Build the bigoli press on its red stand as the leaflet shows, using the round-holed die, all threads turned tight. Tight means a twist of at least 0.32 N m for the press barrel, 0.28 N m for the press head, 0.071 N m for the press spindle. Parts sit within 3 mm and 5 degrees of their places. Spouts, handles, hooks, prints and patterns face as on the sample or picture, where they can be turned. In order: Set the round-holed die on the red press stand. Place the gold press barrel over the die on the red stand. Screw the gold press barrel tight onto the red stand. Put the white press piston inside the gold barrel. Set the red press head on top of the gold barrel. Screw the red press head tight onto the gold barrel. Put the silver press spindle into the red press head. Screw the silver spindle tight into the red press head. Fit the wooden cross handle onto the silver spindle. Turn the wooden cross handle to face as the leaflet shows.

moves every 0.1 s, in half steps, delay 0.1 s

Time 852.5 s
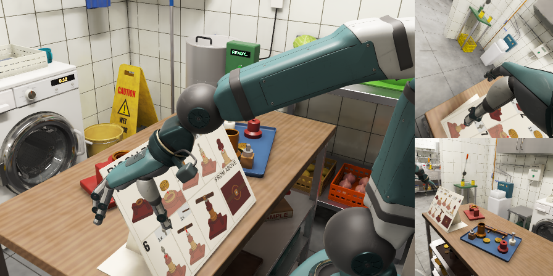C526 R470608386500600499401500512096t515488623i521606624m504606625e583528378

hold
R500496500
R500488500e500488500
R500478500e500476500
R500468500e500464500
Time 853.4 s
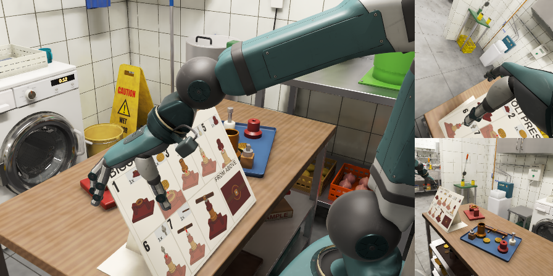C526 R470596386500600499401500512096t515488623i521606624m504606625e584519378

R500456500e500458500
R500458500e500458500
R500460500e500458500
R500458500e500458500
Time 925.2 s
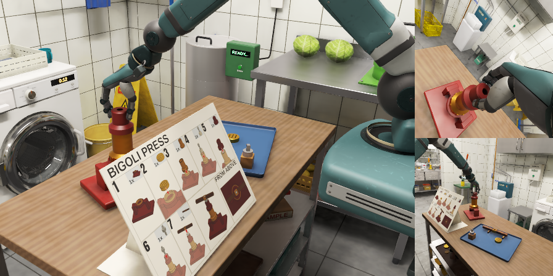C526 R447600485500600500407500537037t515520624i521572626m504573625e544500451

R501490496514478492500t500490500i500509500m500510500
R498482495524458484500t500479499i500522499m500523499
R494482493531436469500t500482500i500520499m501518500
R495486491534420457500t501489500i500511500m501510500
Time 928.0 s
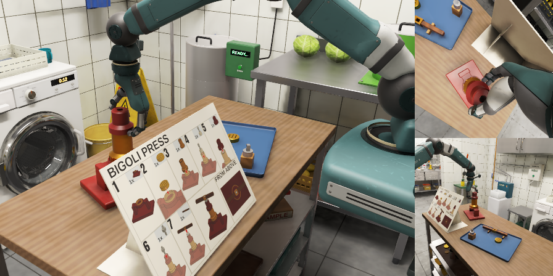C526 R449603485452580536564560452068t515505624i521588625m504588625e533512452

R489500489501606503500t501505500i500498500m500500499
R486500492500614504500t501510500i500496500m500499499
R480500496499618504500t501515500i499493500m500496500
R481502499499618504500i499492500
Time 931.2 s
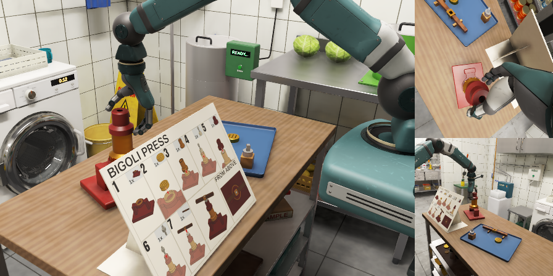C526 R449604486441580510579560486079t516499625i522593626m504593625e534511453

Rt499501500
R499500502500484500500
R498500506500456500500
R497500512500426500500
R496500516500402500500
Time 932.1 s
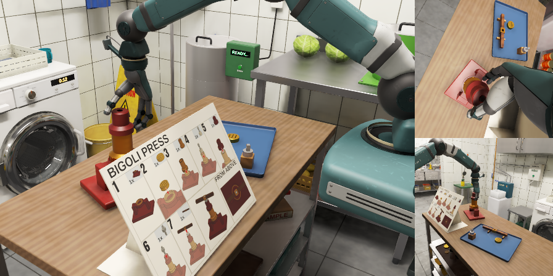C526 R448604487456580459558560554080t515499624i521594626m504594625e534514458

R483500504503382503500
R483500500504382501500
R484500496504382501500
R484502492504382501500
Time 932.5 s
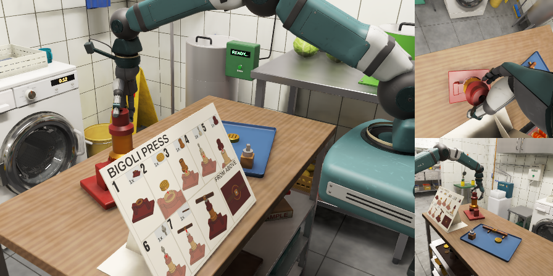C526 R446604488500580441496559580080t515499624i521594626m504594625e530523461

R487502489506382502500
R491500486506384502500
R493500484504384500500
R495500485505382498500
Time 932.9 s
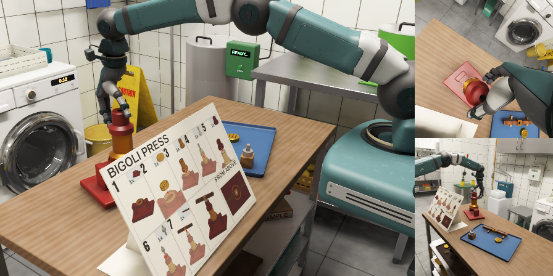C526 R445604486543583464435556551080t515499624i521594626m504594625e525532460

R498502484505382498500
R502500484505382498500
R507498483505384498500
R508498486503384497500
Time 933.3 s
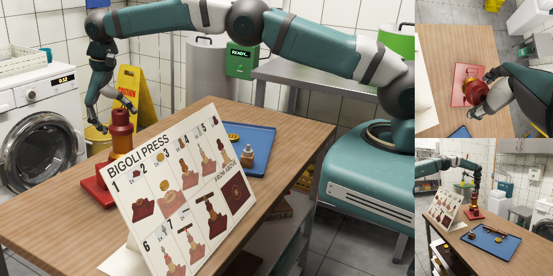C526 R445604485555582512419557487080t515499624i521594626m504594625e522536457

R511498487503384497500
R513498490503382497500
R516498493503382497500
R517500496501382496500
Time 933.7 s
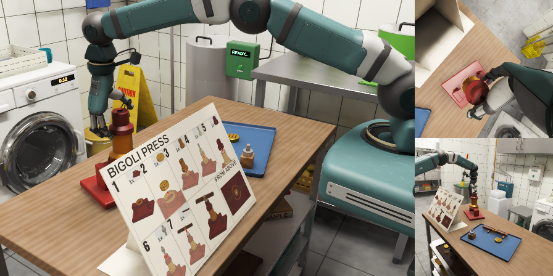C526 R446604484528580553457559432080t515499624i521594626m504594625e524527453

R517498500501384496500
R517498505501384496500
R517500507501386496500
R515500510500388496500
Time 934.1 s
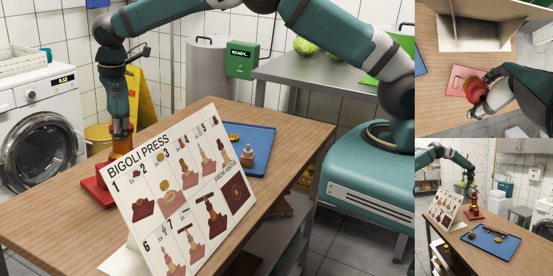C526 R448604484480579558524561425080t515499624i521594626m504594625e529517451

R509500510499406497500t500505500i500496500m500495500
R505500509501432498500
R502500505500458500500i500496500m500495500
R501500503500482500500t500504500i500496500m500495500
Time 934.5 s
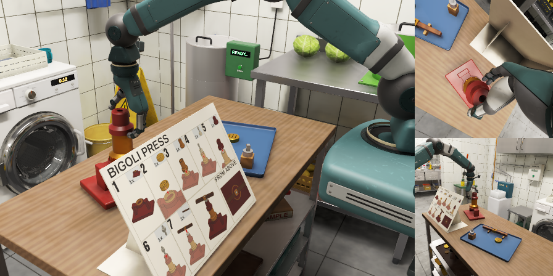C526 R449604485449580533567560457074t515503624i521591626m504591625e533513452

Rt500504500i500496500m500495500
Rt500499500i500496500m500495500
Rt500499500i500501500m500500501
R498498499500516500500t500506500i500498500m500499500
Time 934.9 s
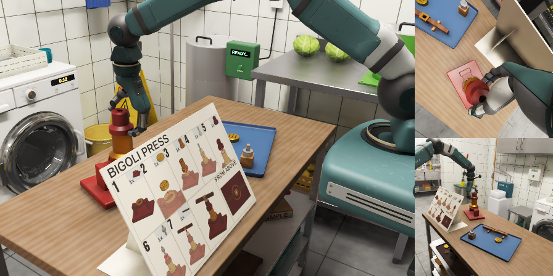C526 R449604485447580529570560462068t515504624i521587626m504587625e533512452

R496498494500544500500t500512500i500495500m500497500
R493500491499574502500t500515500i500492500m500495499
R489502489501598503500t501512500m500494499
R485502490500612504500t501513499i499491499m500492499
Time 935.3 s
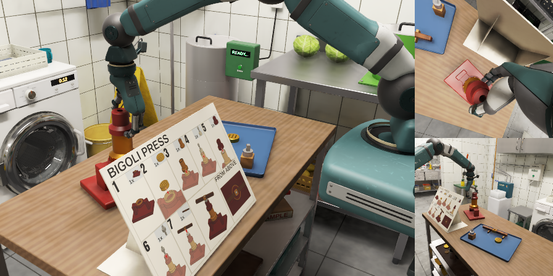C526 R449604484461580547551561438065t515507625i522587626m504587625e532514451

R481502493499618504500i499491500
R482502497499618504500
R481502503499618504500i499492500
R482502508498618506500
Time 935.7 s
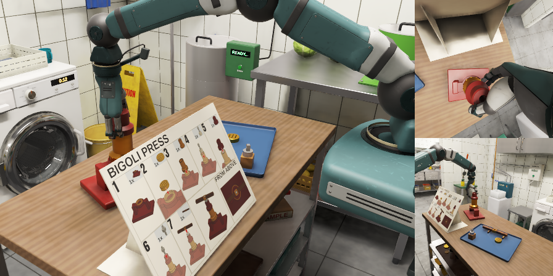C526 R447604483508580560486560421065t516507624i521586626m504586625e526522451

R485502511498618506500
R488502515498616506500
R491504518497616503500
R495504519497618503500
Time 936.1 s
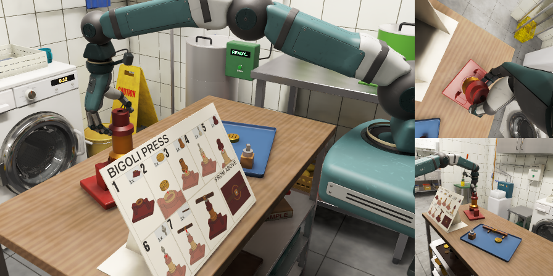C526 R445604484548581533430558459063t516507624i521586625m504586625e523532454

R496504520495618502500
R501504520495618502500
R505504519495618502500
R510502519496618500500
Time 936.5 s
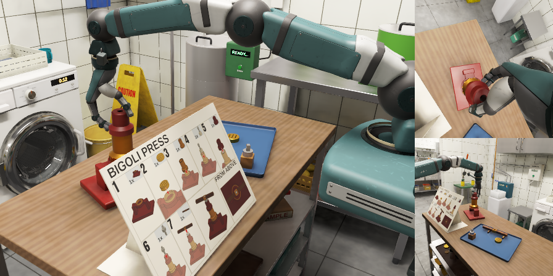C526 R445604486554583483421556525063t516507624i521585625m504585625e523537459

R513502516496616500500
R515502512496616500500t499513500m501495500
R517502511494618498500
R519502507494618498500
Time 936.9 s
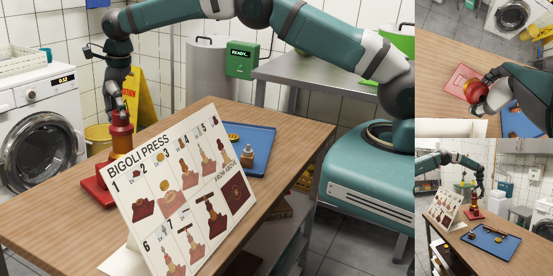C526 R445604487521582446466558574063t516507624i521585625m504586625e527528461

R520502504494618498500
R520502499494618498500
R517502494495618496500
R517502490497616497500
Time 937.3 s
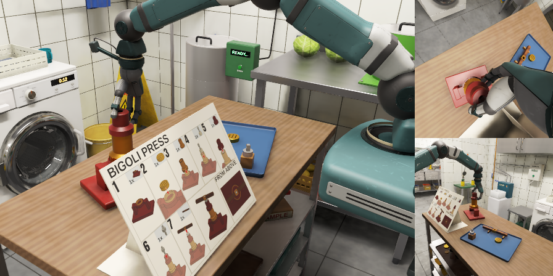C526 R447604488472580447533560573064t516506625i521585625m504585625e532518460

R514500486497618497500
R510500485499614497500
R507502483500610500500
R505500483500594500500
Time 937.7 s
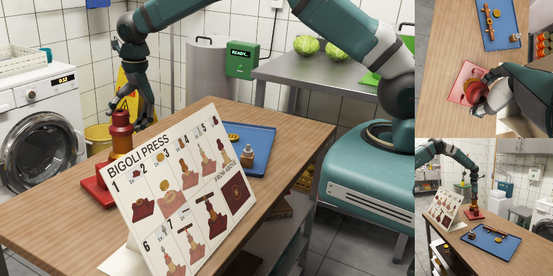C526 R449604487442580483577560522064t512506624i522584625m505586625e535512456

R501500486500572500500t506514500i498494500
R497500490500544500500t508515500
R498500499501520503500
Rt510514500
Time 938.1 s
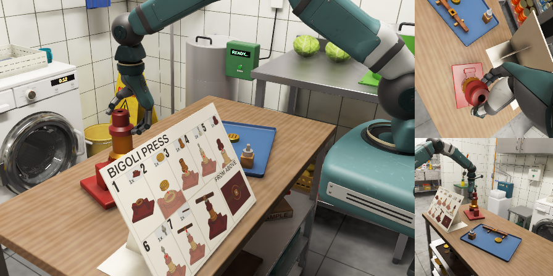C526 R449604485441581509579559487063t510507624i522585626m505585625e534512453

hold
Rt511514500m499495500
hold
Rt512514500i498494500
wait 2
Rt505507500i499497500m500498500
R499500504t499500500i501500500m501500500
Rt499498500i500502500m500502500
R499500504500498500500t500496500i500504500m500504500
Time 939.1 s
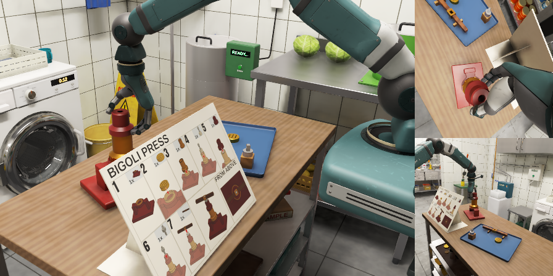C526 R449604485441580510579560487065t511505624i522585626m504585626e534512453

R500500504500480500500t502493500i499509500m500509500
R500500506499458502500t503494500
R499500508499442502500t503498500i499504500
R498500510500436500500t503504500i500496500m500496500
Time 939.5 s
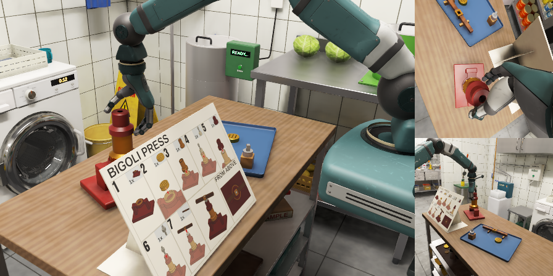C526 R449604486440580501580560498079t512499624i522594626m504593626e534511454

R497502507500444500500i500496500m500496500
R498502506499462502500t501505500i500496500m500495500
R499500502501480503500t500505500i500496500m500495500
R501498503t500501500i500496500
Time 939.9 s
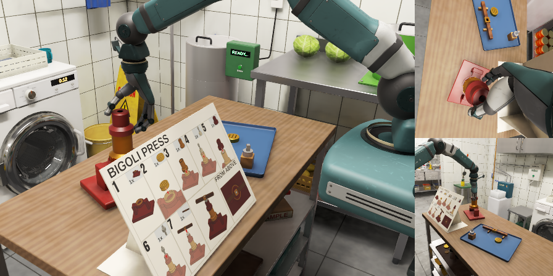C526 R449605487444580478575560529072t515503624i521590626m504590626e534512456

R502498501500500500500t500499500i500496500m500495500
Ri500496500m500500499
R500500500i500501500
Rt500508500i500497500m500498499
Rt500515500i499492500m500495500
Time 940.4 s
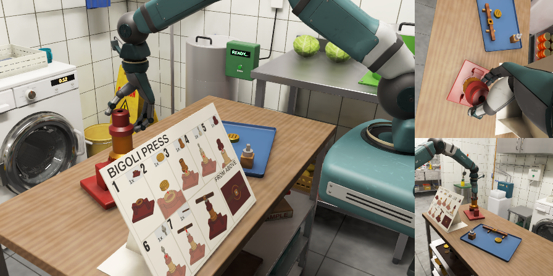C526 R449605487444580477573560531069t515503624i521587626m504587625e535512456

Rt501520500i499488500m500493500
R500500500500504500500
R501500496500522500500t501519499i500488499m500492499
R503500493500542500500
R504500491500556500500
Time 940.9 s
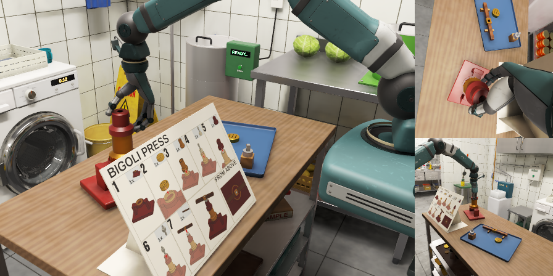C526 R449604487443580480576560526064t515506625i522585626m504586625e535512456

R503502488500562500500t504518499i498490499
R502502490500556500500
R500502489502542501500t509518499
R499502491501524503500t511519499
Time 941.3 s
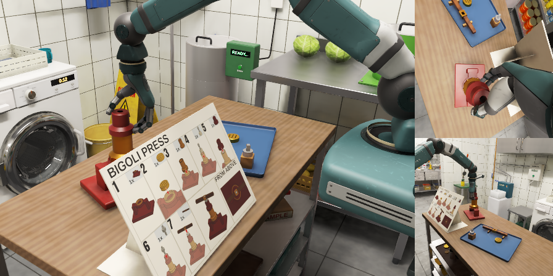C526 R449604486441580503580560495063t510506624i524583625m505586625e534512454

R498502495501512503500
R499502502
hold
hold
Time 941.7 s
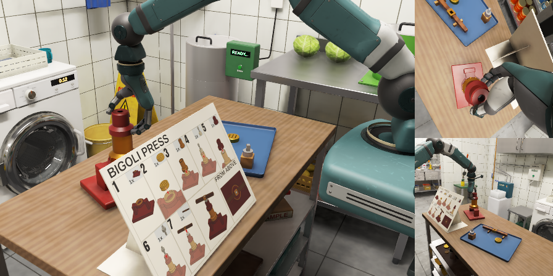C526 R449604485441580509579559487063t512507624i523584625m504585625e534512453

Rt510523498i497487499m500492499
Rt511524498i497486499
R499502502501506503500t511525498
R499502502501508503500
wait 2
Rt513524497
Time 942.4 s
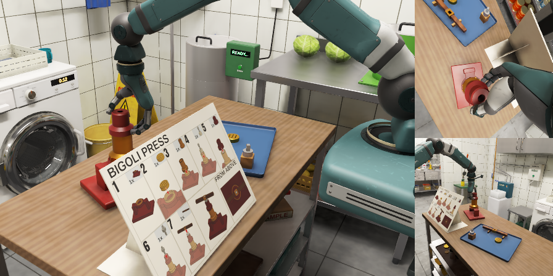C526 R449604485442581511579559485062t512507624i522584625m504585625e534512453

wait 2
Rt507512500i498493500m500496500
R500498504501504503500t499500500i500499500m500499500
R500482504t500498500i500502500m500502500
R505466504501500503500t500496500i500504500m500505500
R522468511501486503500t501493500i500510500m500509500
R546482520500468500500t502494500i499509500
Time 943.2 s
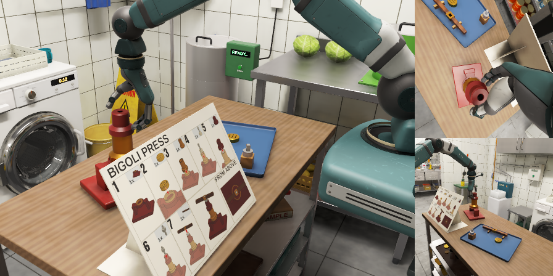C526 R450600486441580510579560486069t512504624i523587625m504588625e535510453

R575496534500446500500t503497500i499505500
R598504545499430502500t503505500i499493500m501493500
R614514549503418503500t502511500i499488500m501488500
R620526551508412507500t501511500i500488500m500488500
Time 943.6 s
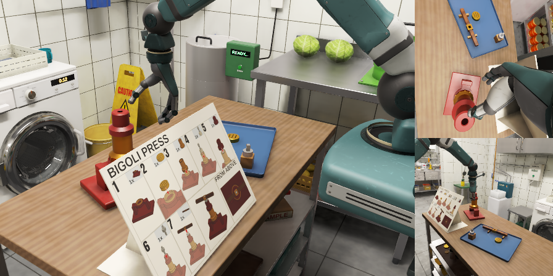C526 R467599493441579485577561520073t515503624i521590626m504590625e545501455

R620536549516410513500t500511500i500488500m500488500
R619540547528410517500t500510500i500489500m500490500
R620544545538410517500t500509500i500495500m500495500
R619548542549412513500t500502500i500496500m500497500
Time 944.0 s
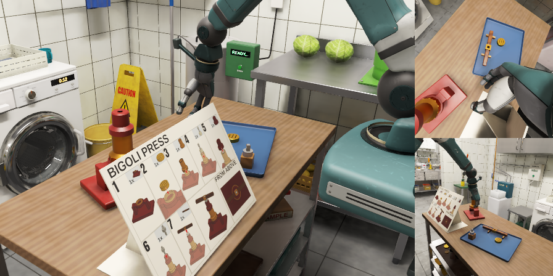C526 R492607502451578462540559570044t515516625i521575626m504575625e560492459

R617552542557412507500t500503500m500498500
R614554538563416497500i500497500
R608552536563422488500t500510498i500493498m500496499
R599552533558430478500t500501500i500501500m500500501
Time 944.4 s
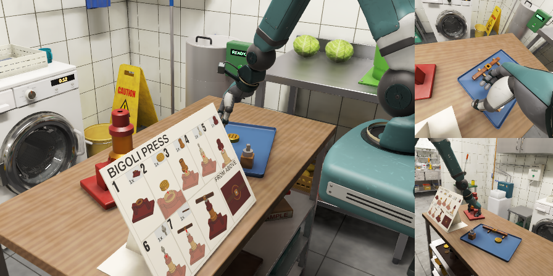C526 R517618510471592473485524596038t515520625i521572625m504573625e569488462

R580548525546442475500i500502500m500501500
R563542520536454475500
R544532515523466479500
R529522509513478484500
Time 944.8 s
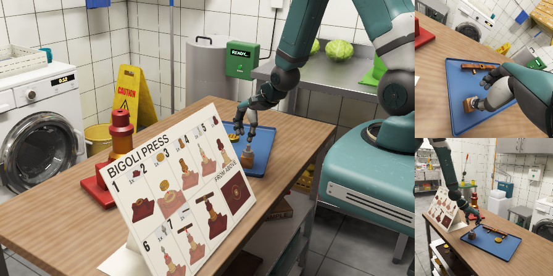C526 R533628515494600496450501586037t515521624i521573625m504573625e570492470

R513512505506488491500
R506504502
R502500501500500500500
hold
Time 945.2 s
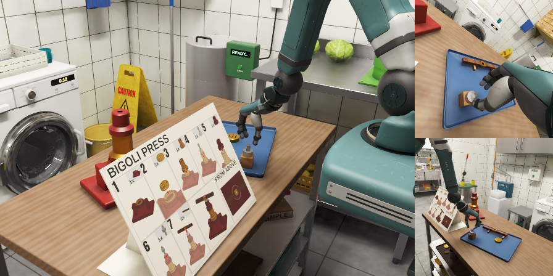C526 R536630516500600500444500583037t515521625i521573625m504573625e570494473

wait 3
R498500499
R497502501
hold
R500500500
hold
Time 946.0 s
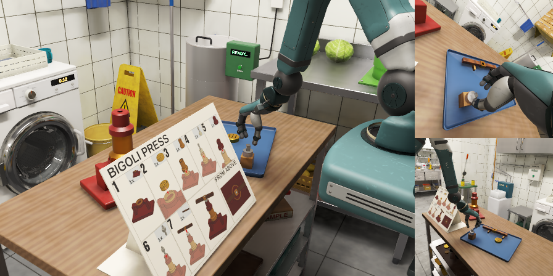C526 R535631516500600500444500583037t515521625i521573625m504573625e570494473

hold
R500516500
R500530500
R500542500
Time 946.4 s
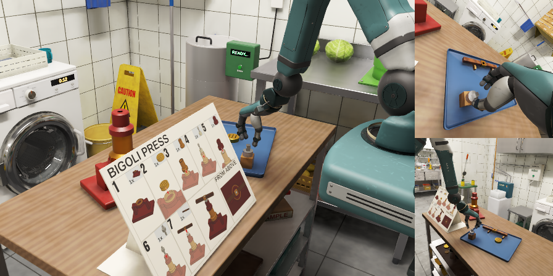C526 R536633516500600500444500583037t515521625i521573625m504573625e569495474

R500542500t500506500i500496500m500496500
R500536500
R500526500i500496500m500496500
R500514500t500505500i500496500m500496500
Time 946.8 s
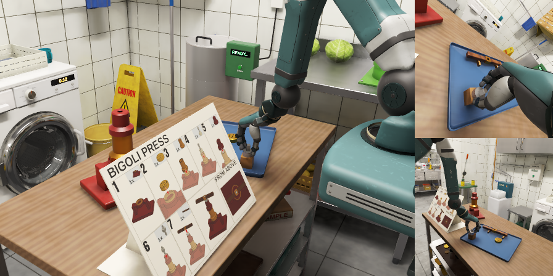C526 R535641516500600500444500583030t515525625i521569625m504570625e565501480

Rt500499500i500496500m500496500
Ri500501500m500496500
Rt500502499i500499500m500501500
Rt501511498i500495499m500499500
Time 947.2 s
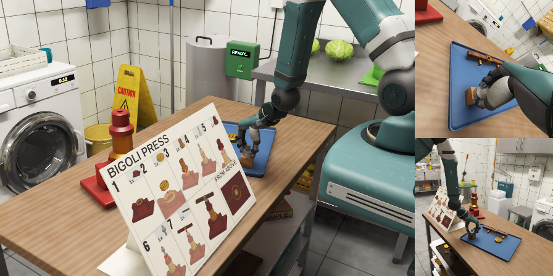C526 R535642516500600500444500583028t515524625i521568625m504566625e564502481

Rt501518496i499490498m500497499
Rt501515496m500496498
Rt501515496i499490497m500495498
R500496500i500489497
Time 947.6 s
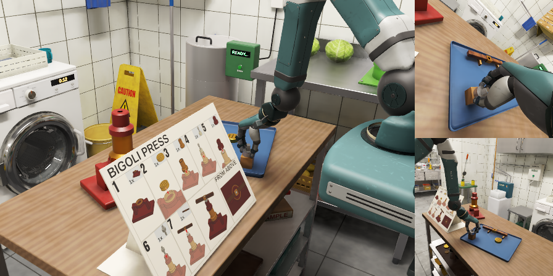C526 R535642516500600500444500583025t515528624i521568626m504567625e564503481

R500478500
R500458500t501515496m500495498
R501440498t501516495i499489497
R498434499t502517495i499488497m501494498
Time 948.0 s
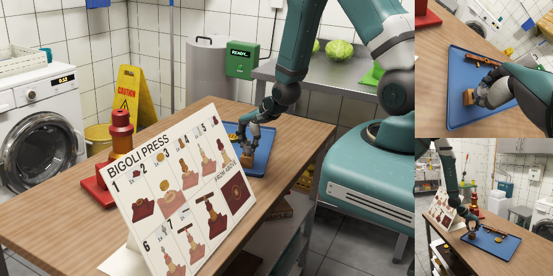C526 R535636516500600500444500583024t515528624i522567625m504567625e566499478

R489440496500496500500t502519494i499487496
R476450490500492500500m501493498
R453450484500488500500m500493498
R432446477500482500500
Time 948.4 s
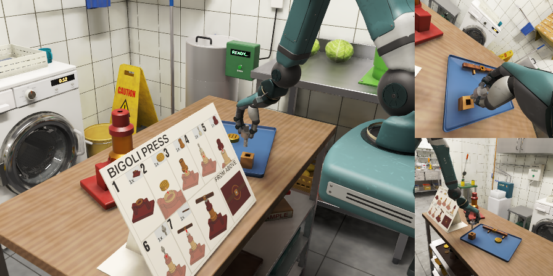C526 R532624515500600500441500580024t515528624i522567625m504567625e572490468

R419442472500480500500
R411440469500478500500
R410442467500478500500
R408444466500480500500
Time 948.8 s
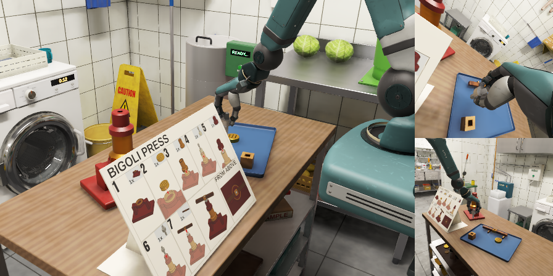C526 R515612509500600500429500570024t515528624i522567625m504567625e572486458

R406446465499482502500
R404446465499482502500
R407448463500482500500
R406448465500482500500
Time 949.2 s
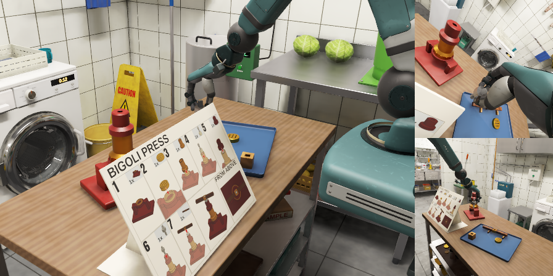C526 R496600503500600500420500560024t515528624i522567625m504567625e571484452

R404450465500482500500
R404452465500484500500
R405452463499486502500
R405454463499486502500
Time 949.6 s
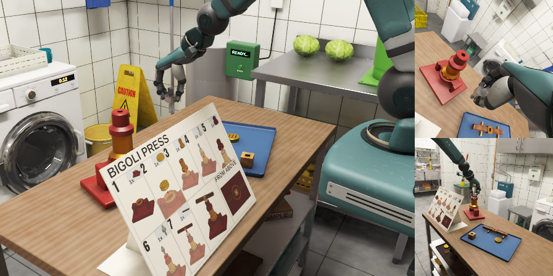C526 R476590496501600500413501549024t515528624i522567625m504567625e566486450

R402458464500486500500
R404462465500486500500
R414470468501488503500
R427480471501490503500
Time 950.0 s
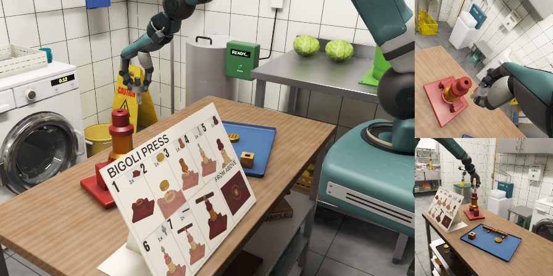C526 R456582489501600500408501540024t515528624i522567625m504567625e558490449

R450494480
R470506488500496500500
R488508493
R497502497499500502500
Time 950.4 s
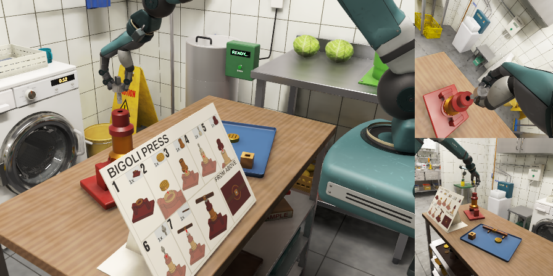C526 R447581485501600500407501536024t515528624i522567625m504567625e551494449

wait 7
R502500501
hold
hold
hold
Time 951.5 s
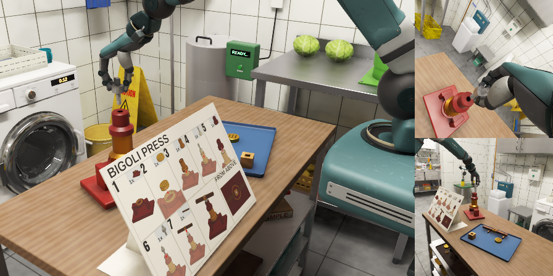C526 R447581485500600500407500536024t515528624i522567625m504567625e551494449

R503510499
R504522500
R503526499
R500522500500500500500t503519495i499486496
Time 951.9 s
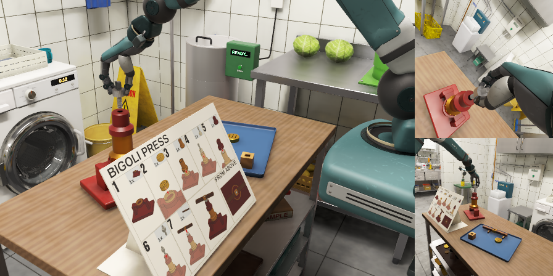C526 R447585485500600500407500536024t515528624i522567625m504567625e550494449

R500520500
R502522501
R502524501
R502522501
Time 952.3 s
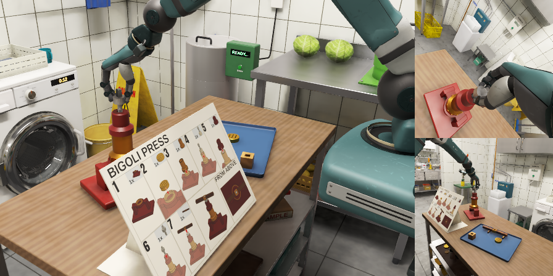C526 R447589485500600500407500536024t516528625i521567625m504566625e549496450

R500512500
hold
hold
hold
hold
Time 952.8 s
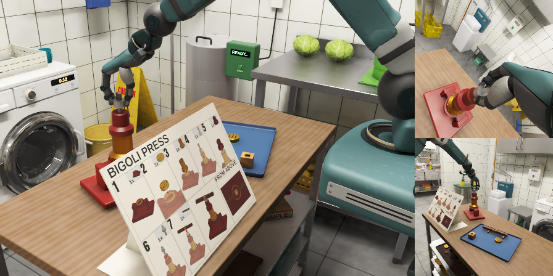C526 R447591485500600500407500536025t516528625i521568625m504567625e548497450

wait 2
R503504499t501510498i499493498m500497499
Rt500499500i500499500m500499500
Rt500498500i500502500m500502500
Rt500496500i500504500m500504500
Rt500492500i500507500m500507500
Ri500506500m500507500
Rt500496500i500502500m500503500
